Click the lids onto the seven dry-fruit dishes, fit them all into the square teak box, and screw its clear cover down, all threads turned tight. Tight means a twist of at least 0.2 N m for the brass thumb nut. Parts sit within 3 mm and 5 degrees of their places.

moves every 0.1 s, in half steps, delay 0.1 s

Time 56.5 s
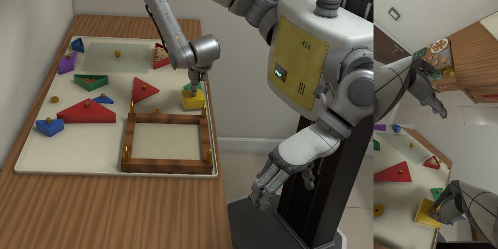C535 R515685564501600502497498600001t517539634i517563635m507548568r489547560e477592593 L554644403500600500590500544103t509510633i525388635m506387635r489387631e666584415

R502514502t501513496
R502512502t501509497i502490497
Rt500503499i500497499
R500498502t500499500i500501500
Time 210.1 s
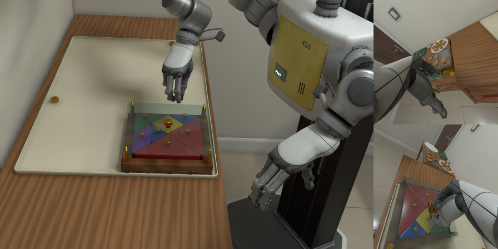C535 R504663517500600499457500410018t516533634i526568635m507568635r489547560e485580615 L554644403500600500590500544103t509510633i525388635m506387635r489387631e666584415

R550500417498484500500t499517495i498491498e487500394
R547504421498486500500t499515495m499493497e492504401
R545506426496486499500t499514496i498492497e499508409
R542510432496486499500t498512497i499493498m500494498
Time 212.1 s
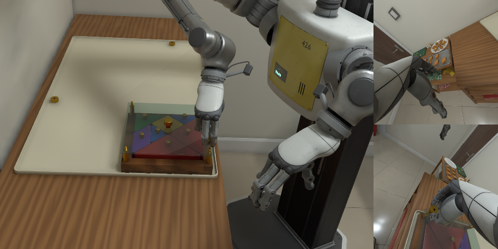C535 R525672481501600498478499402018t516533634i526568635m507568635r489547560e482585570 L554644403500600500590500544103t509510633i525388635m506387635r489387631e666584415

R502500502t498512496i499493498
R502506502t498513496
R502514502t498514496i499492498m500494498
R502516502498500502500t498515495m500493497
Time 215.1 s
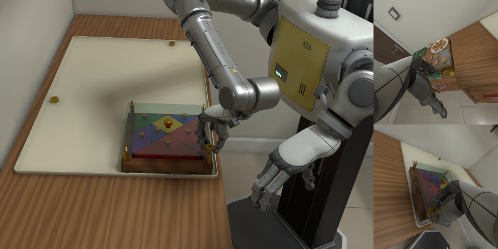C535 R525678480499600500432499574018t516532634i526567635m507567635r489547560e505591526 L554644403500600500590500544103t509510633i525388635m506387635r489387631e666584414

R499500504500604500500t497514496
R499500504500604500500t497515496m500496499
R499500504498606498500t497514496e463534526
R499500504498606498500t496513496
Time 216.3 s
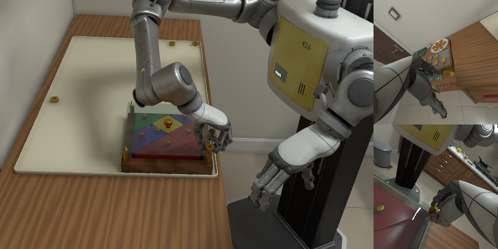C535 R525679480500600501600500495019t516532634i526567635m507567635r489547560e481604556 L554644403500600500590500544103t509510633i525388635m506387635r489387631e666584415

R501500504496604499500t497514496
R501500504498600500500t496513496
R501500504498584500500t497514495i499494498
R501498504496562499500t498509497i499496499m500496499
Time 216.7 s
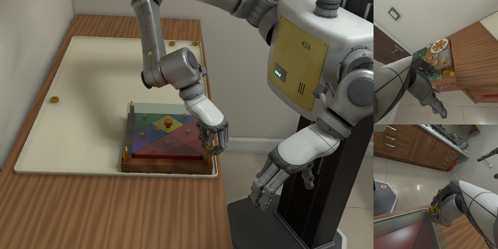C535 R525679480500600501568501427018t516533634i526567635m507567635r489547560e480590569 L554644403500600500590500544103t509510633i525388635m506387635r489387631e666584415

R501498504498532500500t499502500i500499500m500499500
Rt500500501i500501500m500501500
Rt500499500
Ri500501500m500501500
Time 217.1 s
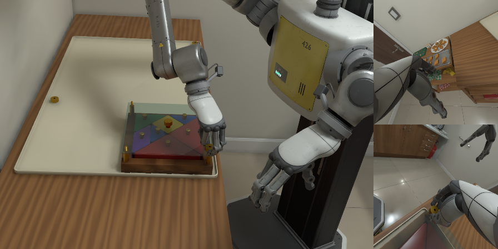C535 R525679480501600500544500410020t515532634i526568635m507568635r489547560e485579568 L554644403500600500590500544103t509510633i525388635m506387635r489387631e666584415

Rt500499500i500501500m500501500
R502498502t499496500i500504500m500504500
Rt499494500i500508500m500508500r500498504
Rm500508500r500497507
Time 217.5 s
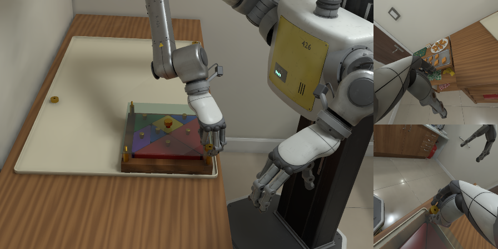C535 R525679481501600500545500411026t515529634i526571635m506571635r489547560e485579568 L554644403500600500590500544103t509510633i525388635m506387635r489387631e666584415

Ri500503501m500504500r500497507
R500494502r500499506
R500480502m500499500r500499504
R502470500498494500500r500500503
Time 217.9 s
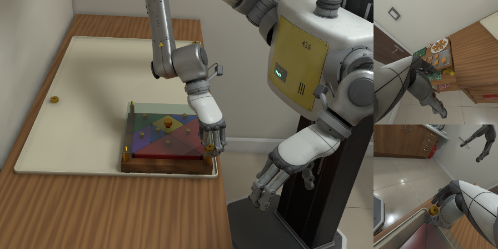C535 R525678481501600500545500411035t514525634i526576636m506577635r489544569e485579568 L554644403500600500590500544103t509510633i525388635m506387635r489387631e666584415

R504480501498470500500
R502494502500442500500r500500501
R498500502500418500500
R498500502500402500500
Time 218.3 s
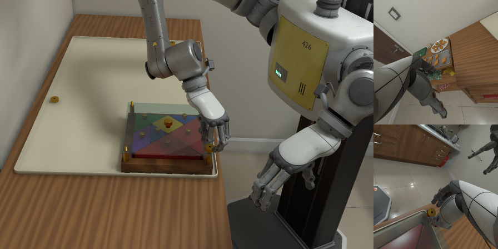C535 R525674480500600500570500428035t514525634i526576636m506577635r489544571e481586571 L554644403500600500590500544103t509510633i525388635m506387635r489387631e666584415

R502498502500396500500e501566433
R504498501500396500500
R504498501502396500500
R502500502502396500500
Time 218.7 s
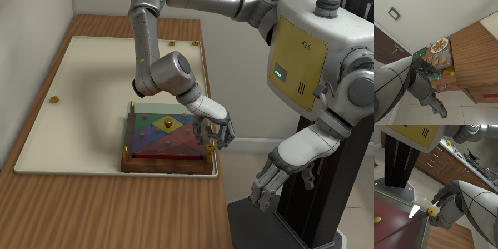C535 R525674480501600499600499498035t514525634i526576636m506577635r489543571e480602560 L554644403500600500590500544103t509510633i525388635m506387635r489387631e666584415

R502500502502396500500
R502498502502396502500
R504498501500396502500
R504498501500396502500
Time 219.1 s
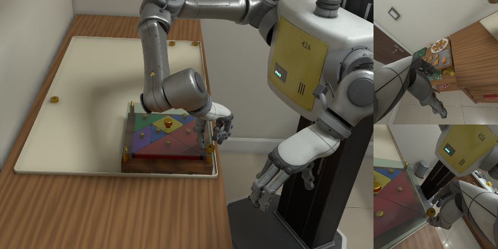C535 R525674480501600500572499569035t514525634i526576636m506577635r489543571e488605541 L554644403500600500590500544103t509510633i525388635m506387635r489387631e666584415

R502500502501396504500e557474436
R502498502501394504500e561448447
R504498503499396504500e555442460
R502498502500396502500
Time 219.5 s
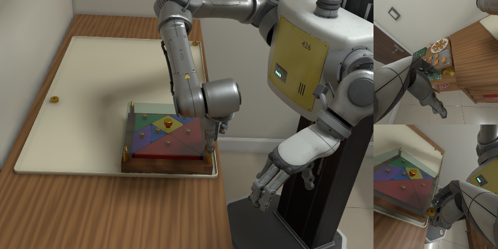C535 R525674480501600500502500600035t514525634i526576636m506577635r489543571e499599529 L554644403500600500590500544103t509510633i525388635m506387635r489387631e666584415

R499498504500394502500
R499498504500396502500
R502498502500396502500e517454507
R502498502500396502500
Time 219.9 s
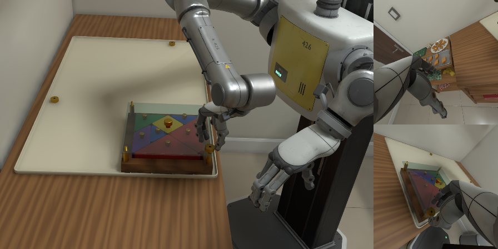C535 R525675480501600500430500571035t514525634i526576636m506577635r489543571e505589527 L554644403500600500590500544103t509510633i525388635m506387635r489387631e666584415

R502496502500396502500
R502498502498396502500
R501498504498398500500e463486553
R501498504500398500500
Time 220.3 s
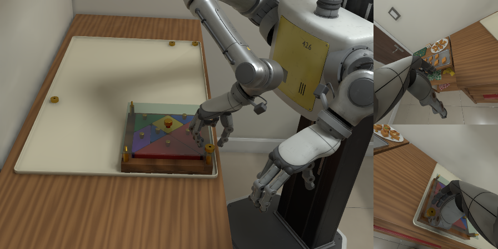C535 R525675480499600500400499499035t514525634i526576636m506577635r489543571e504580534 L554644403500600500590500544103t509510633i525388635m506387635r489387631e666584415

R499498504500398500500
R500498502500398500500
R502498502498396498500
R501498504498402498500e451510591
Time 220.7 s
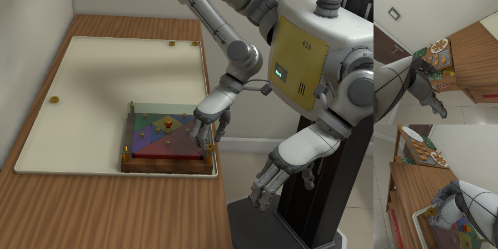C535 R525674480499600501429500429035t514525634i526576636m506577635r489543571e494579549 L554644403500600500590500544103t509510633i525388635m506387635r489387631e666584415

R499500506498418498500
R500504502498440498500t500502500i500496500m500498500
R500516500498470498500t501504500i500493500m500495500
R500524502t501504500
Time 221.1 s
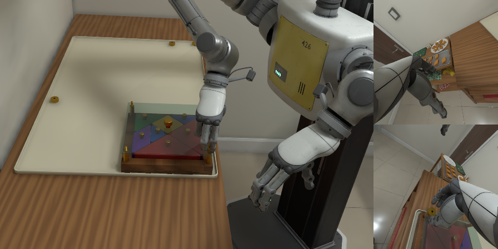C535 R525675480499600500477499403032t515526634i526574636m506576635r489543571e486580564 L554644403500600500590500544103t509510633i525388635m506387635r489387631e666583415

R500516502500500498500t501504500i500495499m500495500
Rt501503500m500495500
Rt501503500
Rt500501500m500499500
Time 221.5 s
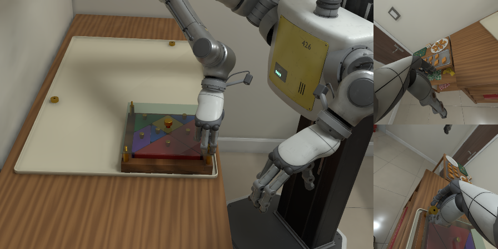C535 R525678480500600500478500402022t515530634i526568635m506569635r489543571e484583564 L554644403500600500590500544103t509510633i525388635m506387635r489387631e666583415

Rt501512497i499494499m500496498r500500498
R502498502500508500500t502520494i498490497m500492496r500500497
R502498502500530500500t502519494i498490497m500492496r500500497
R502498502500556500500t501519494i498490497m500492497r500500497
R502498502500580500500t502521493i498488496m500490496r500500497e529498432
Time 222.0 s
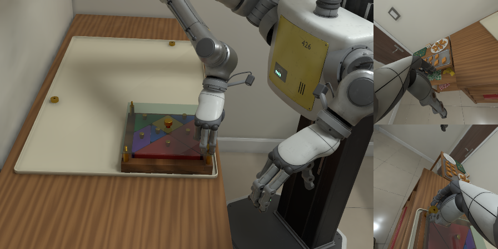C535 R525678480500600500469500405018t516533634i526567635m507567634r489543568e485583563 L554644403500600500590500544103t509510633i525388635m506387635r489387631e666583415

R502498502500594502500t502522492i498487496r500500497
R502498502500600502500t502522492r500500497
R502498502500602502500t501520494i498489497m499491497r500501497
R502498502502600502500t501519494i498490497m499492497r500501497e547514421
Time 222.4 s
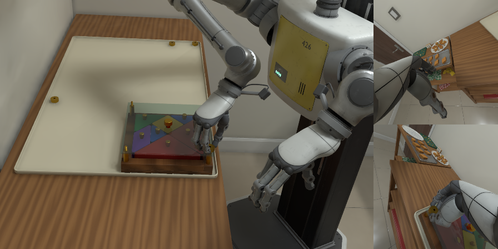C535 R525678480500600499417500445017t516533634i526566635m507567634r489543565e492584547 L554644403500600500590500544103t509510633i525388635m506387635r489387631e666583415

R502498502502600502500t501517495i498491497m499494498
R502500502502602500500t501514496i498493497m500496498r500501498
R502500502500602500500t500511497i498494498m500497499e526534452
R502500502500600500500t500509497i498495498r500501499e533512459
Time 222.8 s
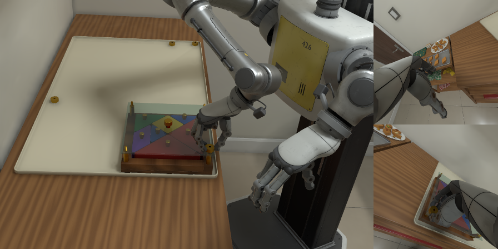C535 R525678480500600500402500517017t516533634i527566635m506566635r489545562e500589532 L554644403500600500590500544103t509510633i525388635m506387635r489387631e666584415

R502500502502600500500t500510497i498494498r500502499
R502498502502600500500t500511497e520512475
R500498502500600500500t500514496i498491497m500495498
R502498502500600500500t501517495i498490497m500493497
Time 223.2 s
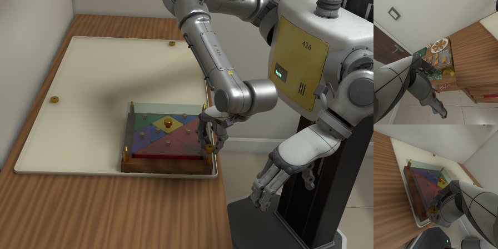C535 R525678480500600501441499580018t516532634i526567635m506567635r489547560e506592526 L554644403500600500590500544103t509510633i525388635m506387635r489387631e666584415

R499498504498600500500t501517495e477538506
R499500504498598500500t500516495
R501500504498598500500t500516495m500494498
R501498504500600498500t500516495
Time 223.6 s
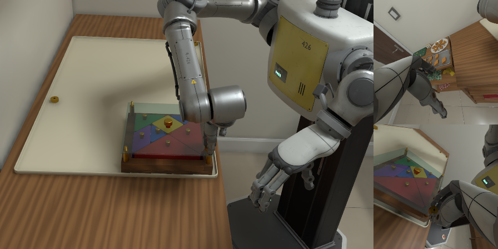C535 R525678480499600501512500599017t516533634i526567635m506567634r489547560e501598528 L554644403500600500590500544103t509510633i525388635m506387635r489387631e666584415

R500498502500600498500t500516495
R500500502498598500500t500516495m500495498
R501500504498598500500t500515496
R501500504498600500500t500514496
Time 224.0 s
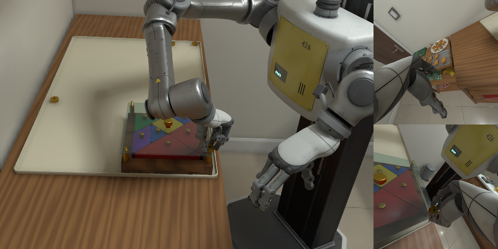C535 R525678480500600501577499564017t516533634i526567635m506567635r489547560e491603538 L554644403500600500590500544103t509510633i525388635m506387635r489387631e666584415

R501500504498600500500t500514496i499491497m500496498
R501500504498598500500t499514496
R501500504496594499500t499514496i499492498m501496499
R501498504496580499500t499514496i498492498
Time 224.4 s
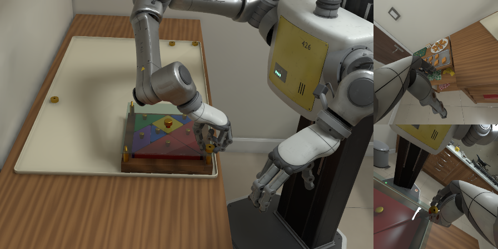C535 R525678480500600502600500493017t516532634i526566635m506566634r489547560e482601556 L554644403500600500590500544103t509510633i525388635m506387635r489387631e666584415

R501498504498558500500t499509498i498495499m500497500
R501498504498530500500t500502499i500499499m499499499
Rt500499500i500500499m499500499
Ri500501500m500501499
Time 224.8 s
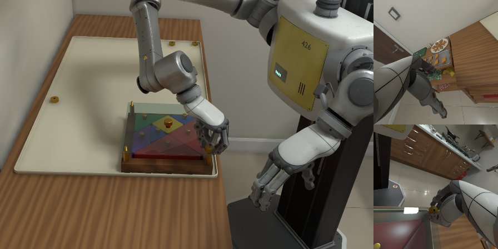C535 R525678480501600501587500450019t515532634i526567635m506567635r489547560e479596566 L554644403500600500590500544103t509510633i525388635m506387635r489387631e666584415

Rt500499500i500501500
Ri500501500m500501500
Rt499496500i500503500m500504500
R502498502t499494500i500509500m500508500r500498504
Rt499495500i499507500r500497507
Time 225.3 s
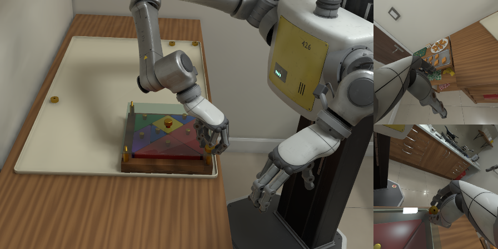C535 R525678480501600500587499450023t515530634i527569635m506569634r489547560e479596566 L554644403500600500590500544103t509510633i525388635m506387635r489387631e666584415

Rt500498500m501504501r500497507
R502494502r500499506
R502482502r500499504
R501474504500492500500r500500503
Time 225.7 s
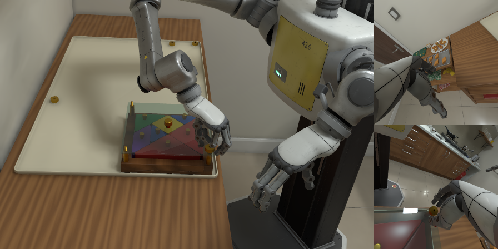C535 R525678480501600500587499451034t514525634i526576635m507576635r489544568e479596566 L554644403500600500590500544103t509510633i525388635m506387635r489387631e666584415

R501482504500468500500r500500502
R502494502500440500500
R502500500500414500500
R502500500500398500500
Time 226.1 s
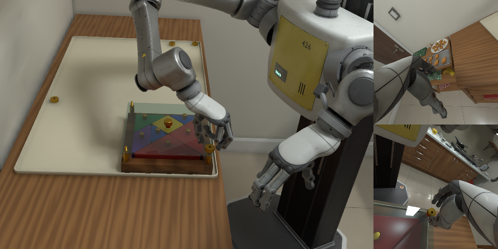C535 R525675481501600500596499473034t514525634i526576635m507576635r489544571e480598562 L554644403500600500590500544103t509510633i525388635m506387635r489387631e666584415

R502500500502392500500
R502498502502392502500
R504498503500392502500
R504498503500390502500e558490418
